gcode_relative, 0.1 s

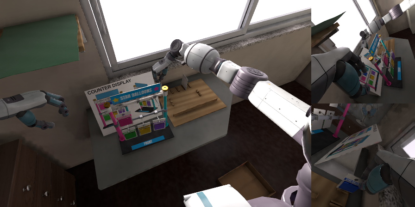R 925 131 143, 5 13 -99, -11 99 12, 0, tips 21 50 153, 25 67 155, 9 54 81. L 523 590 417, 14 -15 -98, -67 71 -20, 36, tips 22 -30 153, 34 -86 155, 9 -86 154. Base. Camera 132 279 865, 63 -9 -77, -21 -98 -5

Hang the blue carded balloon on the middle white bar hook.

T1 G91 G1 X-6.9 Y-4.2 Z2.0 A0.2 B-0.2 C-1.3 S0.0
T2 G91 G1 X0.0 Y0.0 Z0.0 A0.0 B0.0 C0.0 S36.6
